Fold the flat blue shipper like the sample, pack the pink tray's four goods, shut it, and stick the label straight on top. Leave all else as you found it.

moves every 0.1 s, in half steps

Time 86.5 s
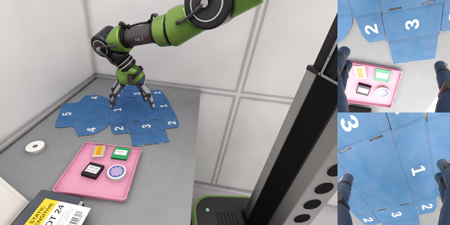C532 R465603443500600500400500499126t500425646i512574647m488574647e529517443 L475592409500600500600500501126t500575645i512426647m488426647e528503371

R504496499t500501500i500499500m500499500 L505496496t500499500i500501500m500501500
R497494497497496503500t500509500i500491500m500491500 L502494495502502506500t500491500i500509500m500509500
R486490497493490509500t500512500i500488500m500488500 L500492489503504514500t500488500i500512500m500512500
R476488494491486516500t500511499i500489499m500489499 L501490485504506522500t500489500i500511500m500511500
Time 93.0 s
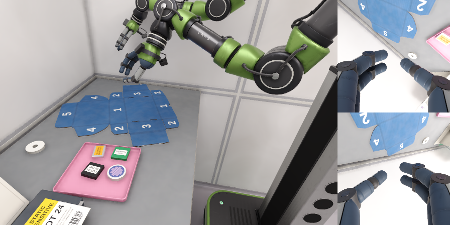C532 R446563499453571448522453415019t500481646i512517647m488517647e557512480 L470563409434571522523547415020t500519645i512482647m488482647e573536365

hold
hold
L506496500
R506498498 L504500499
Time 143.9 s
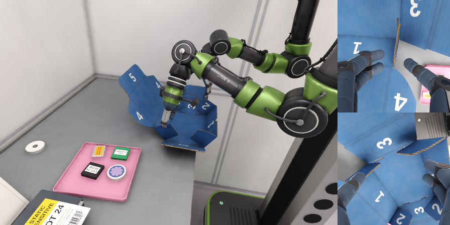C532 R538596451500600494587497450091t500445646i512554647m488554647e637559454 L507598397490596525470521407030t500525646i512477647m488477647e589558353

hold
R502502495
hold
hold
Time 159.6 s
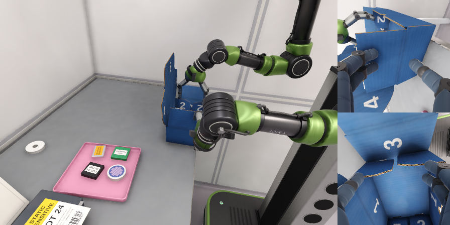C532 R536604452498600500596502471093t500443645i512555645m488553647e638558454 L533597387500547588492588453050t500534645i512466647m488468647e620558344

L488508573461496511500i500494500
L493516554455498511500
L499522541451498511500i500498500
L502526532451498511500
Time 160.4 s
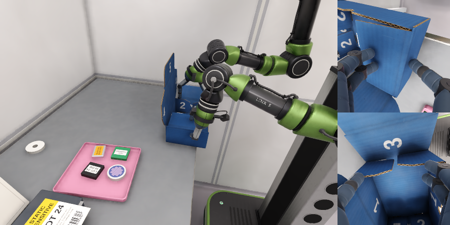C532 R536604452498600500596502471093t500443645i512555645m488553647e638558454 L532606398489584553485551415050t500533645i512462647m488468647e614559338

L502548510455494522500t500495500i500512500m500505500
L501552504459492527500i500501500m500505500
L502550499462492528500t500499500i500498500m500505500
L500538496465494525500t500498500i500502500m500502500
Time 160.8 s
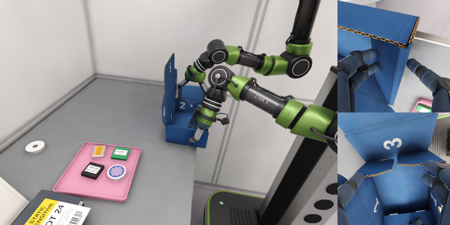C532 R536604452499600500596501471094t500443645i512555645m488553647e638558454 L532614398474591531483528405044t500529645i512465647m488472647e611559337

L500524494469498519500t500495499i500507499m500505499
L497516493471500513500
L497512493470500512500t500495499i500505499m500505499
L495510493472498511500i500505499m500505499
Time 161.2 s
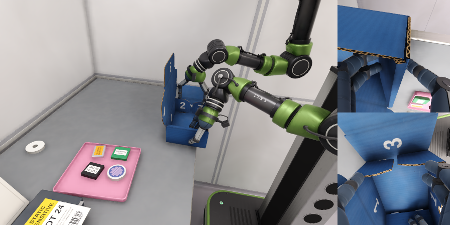C532 R536604452499600500596501471094t500443645i512555645m488553647e638558454 L532616396466593516482510402034t500524644i512471646m488475646e608559338

L497508493478500509500t500496500i500505500m500505500
L497506493493504505500t500496499i500505500m500506499
L498502494508506499500t500495499i500505500m500506499
L498500494520508496500t500494499i500506500m500507499
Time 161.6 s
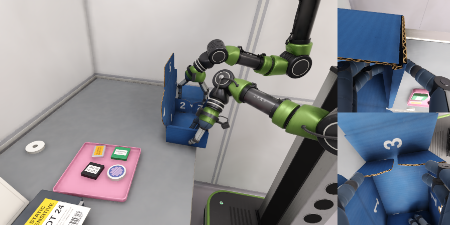C532 R536604452498600500596501471094t500443645i512556645m488553647e638558454 L531617395464592513480506402025t500519644i512475646m488478646e608560338

L499498496524510495500t500494499i500506499m500507499
L498498494526510496500t500494498i500507498m500508498
L499496496526510496500t500494498i500508498m500509498
L499496496526510496500t500494499m500509498
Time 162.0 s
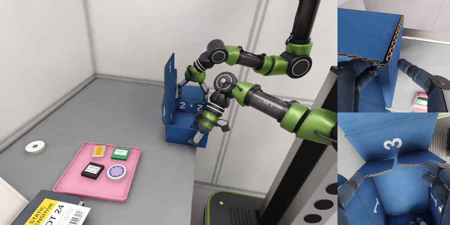C532 R536604452499600500596501471094t500443645i512556645m488553647e638558454 L531616395467590528475520405014t500513642i512481645m488483645e612559334

L499496498518508497500t500494499i500506499m500509498
L498500501500500500500t500493498i500506499m500509498
L500502504482494503500t500492497i500506499m500509497
L498504507470488505500t500491497i500506499m500510497
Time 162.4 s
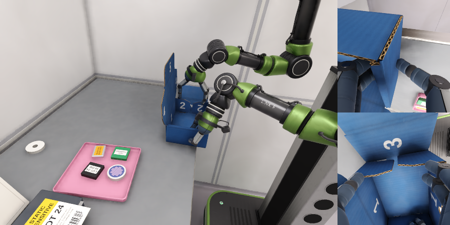C532 R536604452499600500596501471094t500443645i512555645m488553647e638558454 L531617395467590528474520405008t500511643i512485645m488486645e614559333

L498502507470488505500t500490496i500506498m500511496
L500502506478490504500t500488495i500506498m500511496
L500500504t500487494i500506498m500511496
Lt500486494i500505499
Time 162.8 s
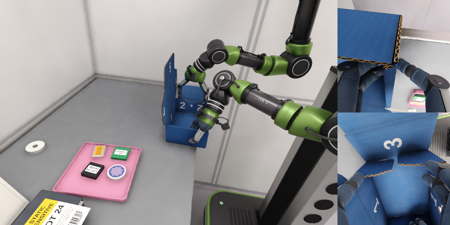C532 R536604452499600500596501471094t500443645i512556645m488553647e638558454 L531617395464592515479508403005t500510643i512489644m488489645e609559337

Lt500485493m500510496
Li500506499m500512496
Lt500485493i500507498
R507512502 Lm500513495
R507502502 Lt500487494i500504498m500511496
R504490500 Lt500490496i500502500m500508498
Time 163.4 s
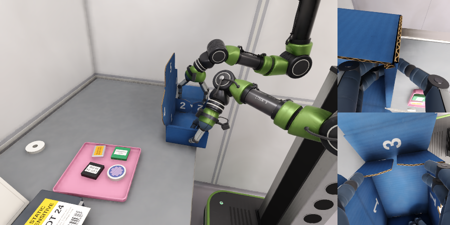C532 R536604452499600500596501471093t500443645i512554646m488553647e639558454 L531617395464592515479507402004t500510643i512489644m488489645e609559337

R504480499497502497500t500506500i500496501m500496499 Lt500491496i500501500m500507498
R498476488492508497500t500510501i500493501m500493500 Lt500493497i500500501m500506498
R493478477488514496500t500511500i500491501m500491500 Lm500506498
R490486463483520494500t500501500i500499500m500499500 Li500499500m500505498
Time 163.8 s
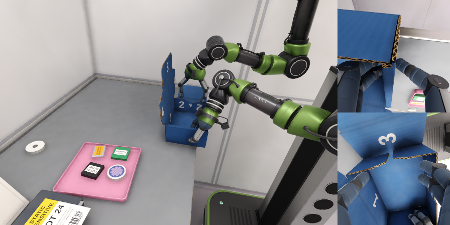C532 R536601450501600497594498467078t500452646i512548647m488547647e637559454 L531617395464592515479508403005t500510643i512487646m488489646e609559337

R488490458478524493500t500504500i500496500m500496500 Lt500493498i500501500
R486494454476526492500t500505500i500496500m500496500 Lt500494498
R486496452476528492500t500504500
R488496453476528492500t500504500i500495500m500495500
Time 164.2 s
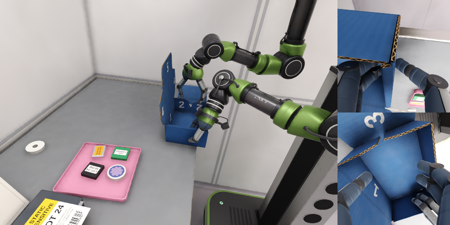C532 R534600443503599484589490455069t500457646i512544647m488543647e632559454 L531617395464592515479508402006t500510643i512487646m488488646e609559337

R488496453476528492500t500505500i500496500m500495500 Lt500497499i500499500m500504499
R488496453476528492500i500495500m500495500
R486496454476528492500t500505500i500495500m500495500
R486496452476528494500t500505500i500495500m500495500 Lt500498500i500501500m500503500
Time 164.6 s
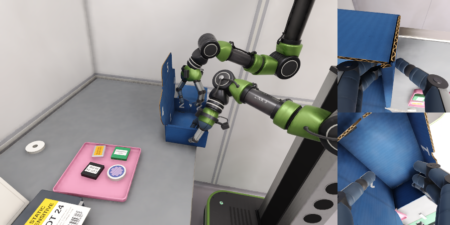C532 R531599434504595468579478443058t500462646i512538647m488537647e627560453 L531617395464592515479508402007t500510644i512486646m488487646e609559337

R488496453476528494500t500505500i500495500m500495500 Lt500499500
R487496451476528492500t500505500i500495500m500495500
R488496453476528492500t500506500i500494500m500494500 Lt500498499m500504499
R488496453476528492500t500506500i500494500m500494500 Lt500497499i500502499m500505499
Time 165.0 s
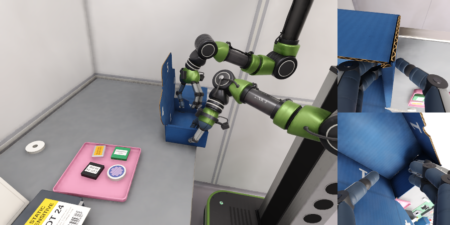C532 R529599426502590455568466435045t500469646i512532647m488530647e624560453 L531617395464592515479508402007t500510644i512486646m488487647e609559337

R488496453476526492500t500506500i500494500m500494500 Lm500505498
R488496453476526492500t500506500i500494500m500494500 Lt500496498
R488496453476526492500t500506500i500494500m500494500 Lt500495498i500502499m500506498
R488498453476528492500t500506500i500494500m500494500 Lt500496499i500501500m500505499
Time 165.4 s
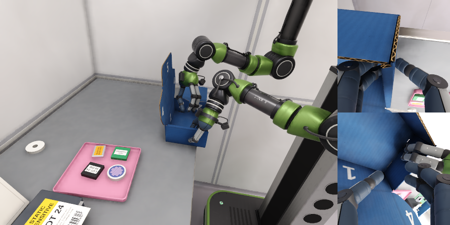C532 R526598418498583444556454431031t500476646i512525647m488523647e621560453 L531617395464592515479508402006t500510644i512487646m488488646e609559337

R488496453476528492500t500506500i500494500m500494500 Lt500497499
R488496453476528494500t500506500i500494500m500494500 Lm500505498
R488496453476528494500t500506500i500494500m500494500
R488498453476528492500t500506500i500494500m500494500 Lt500496498i500502499m500506498
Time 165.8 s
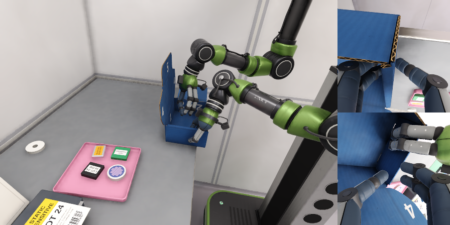C532 R524598411492576435544444430018t500483646i512519647m488517647e620560452 L531617395464592515479508402006t500510644i512486646m488488647e609559337

R489496451474528493500t500506500i500494500m500494500
R487496451476528492500t500506499i500494499m500494499
R489498451476526494500t500506499i500494499m500494499
R489506444481520495500t500506500i500494500m500494500 Lt500496499
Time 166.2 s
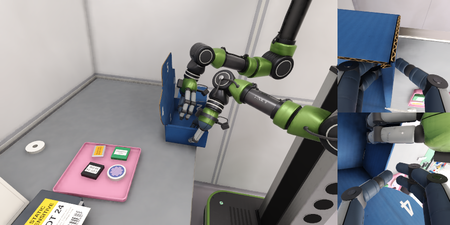C532 R522597402483565426529432433002t500491645i512511646m488510646e619560452 L531617395464592515479508402006t500510644i512487646m488488647e609559337

R489518438488514496500i500495500m500495500
R492528445t500503500i500495500m500495500
R495534459i500498499m500498499
R498538479t500505498i500496499m500496499
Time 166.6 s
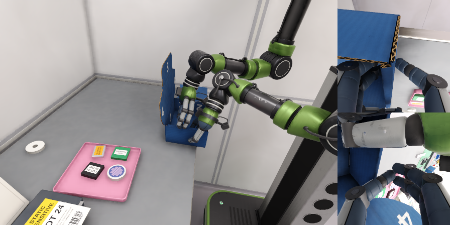C532 R520601394481563425525429434000t500494645i512506646m488505646e617560451 L531617395464592515479508402006t500510644i512487646m488488647e609559337

R500540494t500508496i500495497m500494497 Lt500495498m500507498
R503540501t500508496i500494497m500494497 Lt500494497i500503499m500508497
R506546504t500500501i500498499m500497498 Li500502500m500506498
R507544502t500495503m500497499 Lm500507497
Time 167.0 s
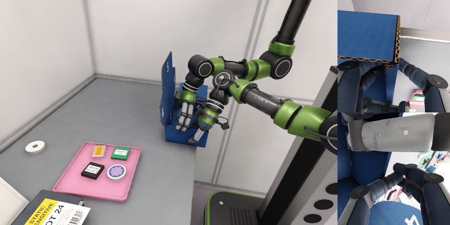C532 R519604394480563425526429434000t500506640i512508646m488507647e617560451 L531617395464592515479507402006t500510644i512487646m488488647e609559337

Lt500493497i500502499
Ri500496499m500495499
Rt500489505
R510532498
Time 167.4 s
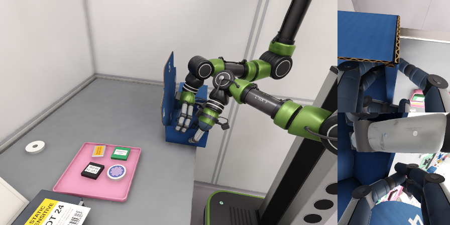C532 R519606394479563425527430434000t500509638i512510647m488509648e617560451 L531617395464592515479507402006t500510644i512487646m488488647e609559337

hold
R509520496 Lt500488494i500506498m500511495
R506494493t500487506 Lt500479489i500513495m500518492
R507470502 Lt500475485i500518493m500523489
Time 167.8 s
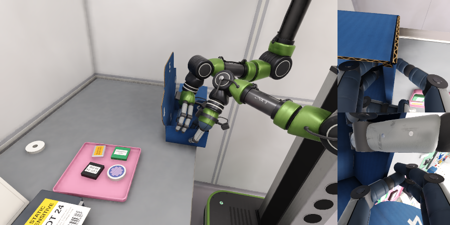C532 R519605394480564425526430433000t500506639i512508647m488507647e617560451 L531617395464592515479507402004t500509643i512488646m488488646e609559337

R508450527m500496499 Lm500523488
R511438560496500500500t500491504i500499500m500499499 Li500518492
R514440596496504500500t500484505i500508501m500508501 Lt500481489i500515494m500521490
R515448615493506498500t500472505i500518501m500518501 Lt500484492i500511495m500517492
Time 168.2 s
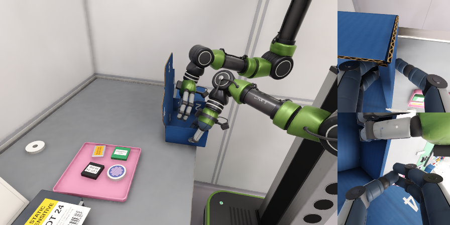C532 R520596404480562424525429434000t500494643i512510647m488509647e619560452 L531617395464592515479508403003t500508643i512487646m488488646e609560337

R513456626492508497500t500476503i500521501m500521501
R510460629492510495500t500481501i500516500m500517500 L500500494
R508462630492510495500t500490500m500510499 L496500474
R510462629492510495500t500495500i500503499m500504499 L494500453
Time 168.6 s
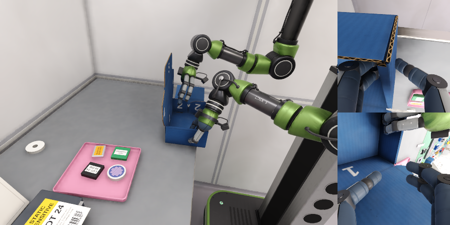C532 R522590425478559423519425437040t500471645i512528647m488528647e622560453 L531617393464592515479508403004t500508643i512487646m488488646e609559336

R510462629492510495500 L493500438
R513464628492510497500 L495500433
R517472622492510495500t500501501 L494498434
R523484613492510495500t500501500 L494500434
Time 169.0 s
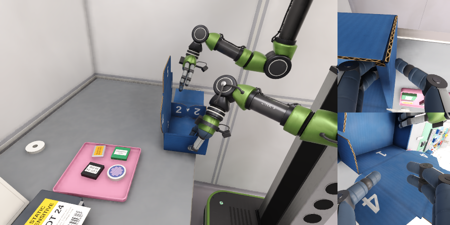C532 R523584446475556421514421440040t500471646i512528647m488528647e620560453 L529617383464592515479508403004t500508643i512487646m488488646e615558333

R530498600491510493500 L492498435500498500500
R539514588493510492500 L494500434
R550530573493510492500 L493498432
R562546560492510490500 L494500440
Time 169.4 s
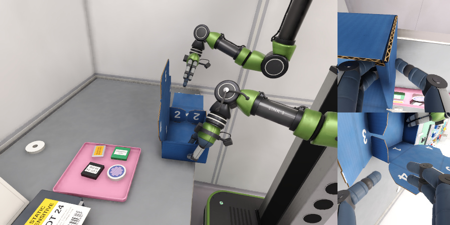C532 R529587460472553420507418443040t500472645i512528647m488528647e620560454 L528617372465592515480508402004t500508643i512487646m488488646e621557331

R571564545491508488500 L497500458
R580578533493508488500
R587590524493508488500 L500498494
R591596518493508488500
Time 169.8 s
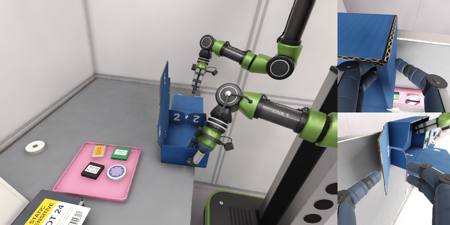C532 R542599466472551419499415447040t500472645i512528647m488528647e625560450 L527617368464592515480508402004t500508643i512487646m488488646e623557331

R592598516493508488500 Lt500485492m500518491
R582588513493508488500
R555558509
R529530504
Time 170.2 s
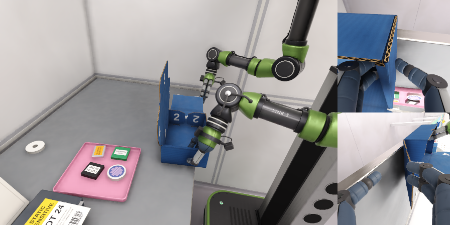C532 R554612468471549418492413451040t500472645i512528647m488528647e629559446 L527617368464592515480508402004t500508643i512487646m488488646e623557331

hold
R504502499
hold
Rt500502500i500497500m500497500 L502500499
R493504494502498499500t500504500i500495500m500495500 L502502499
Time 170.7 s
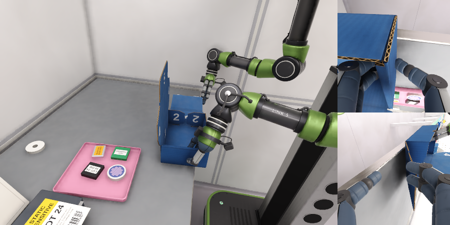C532 R554613468472550418491413451037t500472645i512527647m488527647e630559445 L527617369464592515480508402004t500508643i512487646m488488646e623557331

R482510488504494500500t500501500i500499500m500499500 L502504499
R473514480508490499500t500499500 L502504499
R470514477508490499500
R472496472502492499500 Lt500482491i500514495m500520490
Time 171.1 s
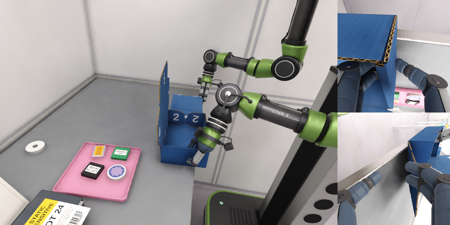C532 R550615465476553419493415447037t500473645i512526647m488526647e629559447 L527617369464592515480508402004t500508643i512487646m488489646e623557331

R477474464494496500500t500498500i500501500m500501500 Lt500480489i500516494m500522489
R477452451488498502500t500499500i500501500 Lt500477487i500518493m500524487
R473440436486500503500m500501500 Li500518492
R468434424486500501500 Lt500478487
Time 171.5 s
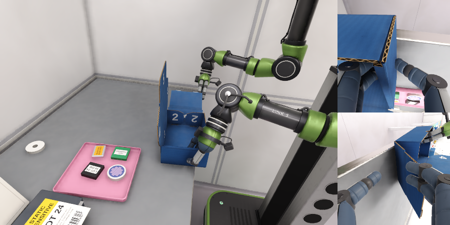C532 R546608457476548415495412452039t500471645i512527647m488527647e629559448 L527617369464592515480508402003t500508643i512487646m488489646e623557331

R465434417486500501500m500501499
R463442409488500502500
R460456404493502503500t500498500i500503500m500503500
R458470403501504502500t500495500i500507500m500505500
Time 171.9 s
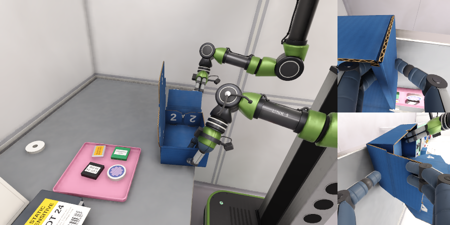C532 R540599442476543413495410457041t500470645i512528647m488529646e631559448 L527617369464592515480508402003t500508642i512486646m488489646e623557331

R460482408513504501500t500497500i500506500m500502500
R465496421525504499500t500495500i500509500m500505500
R472506434538504498500i500508500
R480514450544502498500i500507500
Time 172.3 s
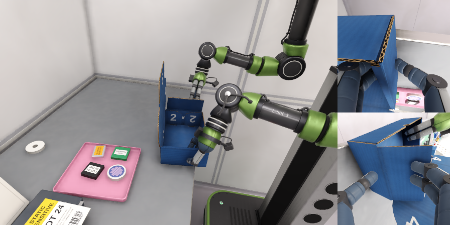C532 R534599430475556421493417444052t500465645i512535646m488533646e632559451 L527617369464592515480508402003t500508642i512486646m488489646e623557331

R488518459548502496500t500499500i500504500m500501500
R495522470548502496500
R497526475551502497500t500502500i500501500m500498500
R498530479551502497500t500503500i500496500m500497500
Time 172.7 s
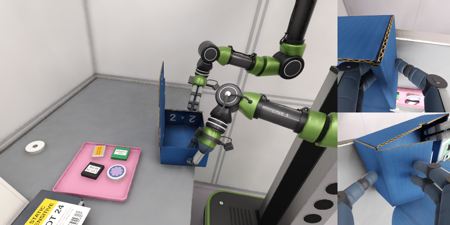C532 R533603425475575439492436424053t500466645i512539646m488533646e631559453 L527617369464592515480508402003t500508642i512486646m488489646e623557331

R499534481549504500500t500505500i500493500m500495500
R501538485548504503500t500505500i500488500m500495500
R502544489550506506500t500505500i500488500m500495500
R502548495547506512500t500502500i500496500m500499500
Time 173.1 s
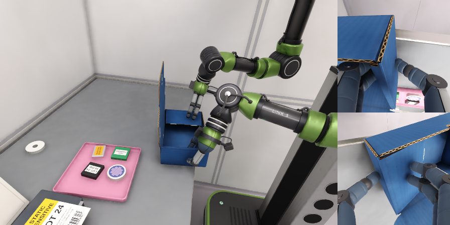C532 R533609424473587459490456411043t500470645i512533647m488528646e628560455 L527617368464592515480508402003t500508642i512486646m488489646e623557331

R504550499545508517500t500505499m500497500
R503540503541506516500t500507499i500499500m500495500
R505528507537504511500i500497500m500495499
R503516507533502507500t500503499m500495499
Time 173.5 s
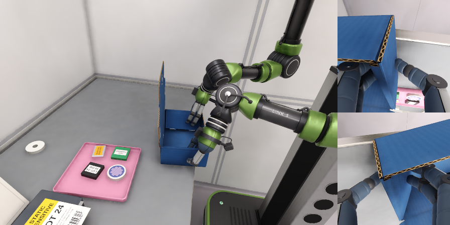C532 R533615425464592484490479403035t500477644i512531646m488527646e628560456 L527617368464592515480508402003t500508642i512486646m488489646e623557331

R501510508531502503500t500503500i500496500m500493499
R501510508530502501500t500503500m500495500
R502510510530502501500t500503500m500495500
R502506510516498502500t500504499i500496499m500494499
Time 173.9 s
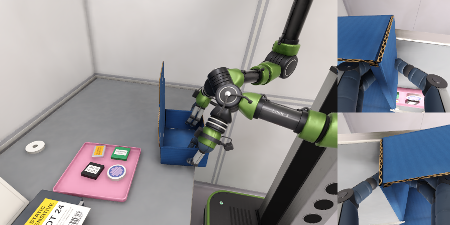C532 R533617426463593498489494401029t500480644i512528646m488524646e625560454 L527617369464592515480508402003t500508642i512486646m488489646e623557331

R503504507499494503500t500505499i500495499m500492499
R503500507486492501500t500505499i500495499m500492499 Lt500479489i500520492m500525487
Rt500505499i500495499m500491499
Rt500505499i500494499m500490498
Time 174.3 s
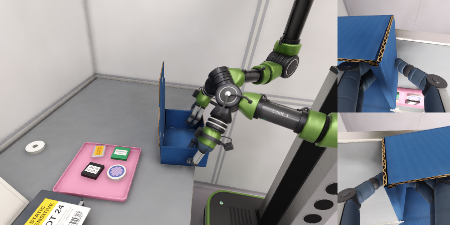C532 R533617426462592494493491401021t500485643i512525646m488522647e627560456 L527617369464592515480508402003t500508642i512486646m488489646e623557331

Rt500505498i500493498m500489497
Rt500506498i500492498m500488497
R502500499500500500500t500507498m500487497 L502500499500500500500
Rt500508497i500492498
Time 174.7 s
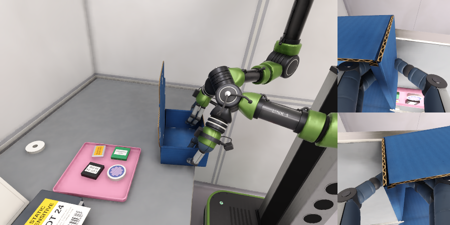C532 R533617426461592494493491401019t500485643i512523646m488521647e627560456 L527617369464592515480508402003t500508643i512486646m488489646e623557331

Rt500509497i500491498m500487496
Rt500510496m500486496
R501500502t500511496i500491498
Rt500512495i500490497m500485495
R501500504496498500500 L501502497
R502500506489496500500t500513494i500489496m500483494 L501506497
R502500506481494501500
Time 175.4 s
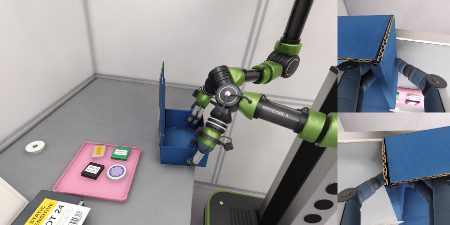C532 R533617426462592492494489401018t500486643i512522646m488520647e628560456 L527617369464592515480509402003t500507642i512486646m488489646e623557331

R502498506477492502500t500514494i500487496m500482494 L501506497
R502498506475490503500
R502496506477490502500t500515494i500486496m500480493
R501498502492496501500i500484495m500479492
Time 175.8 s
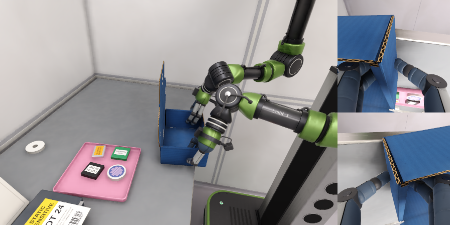C532 R533617427461590478499476403017t500488642i512523646m488521647e633559458 L527617369464592515480509402003t500507643i512486646m488489646e623557331

R502500499510504498500
R500502496527512498500t500515493i500482493m500477490
R500502494533514496500t500516492i500481493m500476490
R500500496527512498500t500518491m500476490
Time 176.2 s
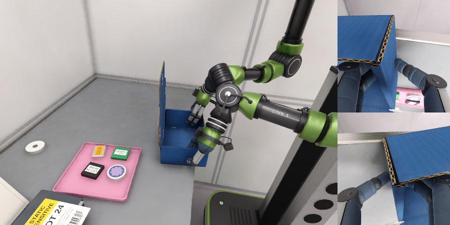C532 R533617427462592488495485401015t500488642i512521645m488519647e629559457 L527617369464592515480509402003t500507642i512486646m488489646e623557331

Rt500519491
Rt500520490
Rt500521489m500476490 L501506497497500499500
Rt500522488i500483494
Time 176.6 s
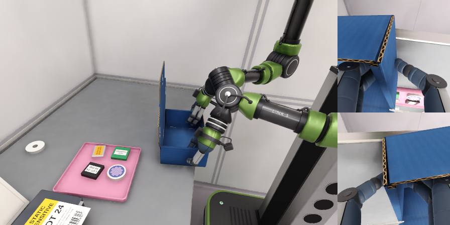C532 R533617427462592495493492401014t500487643i512519645m488518646e627560456 L527617369464592516480509402003t500507642i512486646m488489646e623557331

hold
hold
hold
Rt500520489i500488496m500480492
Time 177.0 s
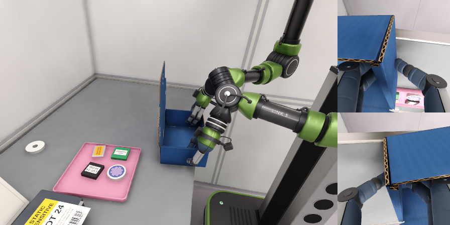C532 R533617427462592495493492401010t500489642i512516644m488515645e627560456 L527617368464592515480508402003t500507643i512486646m488489646e623557331

Rt500514494i500494499m500485495 Lt500480489i500520491m500526486
R500500500504502499500t500513494i500495499m500486495
R501500497508502499500t500514493i500494498
R501502497510504498500t500517491i500491497m500483493
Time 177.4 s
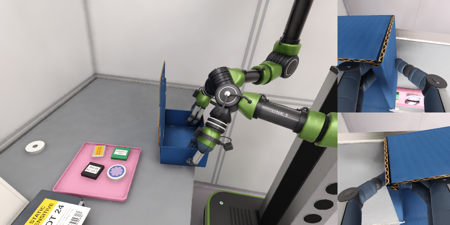C532 R533617427462592497492493401010t500489643i512516644m488515645e626560455 L527617368464592515480508402003t500508643i512486646m488489646e623557331

R501502497510504498500t500520489i500489496m500481492
R499502498510504498500t500517491i500492497m500483493
R500502500504502500500t500520490i500490497m500481493
R501500502494498500500t500521488i500489496m500480492
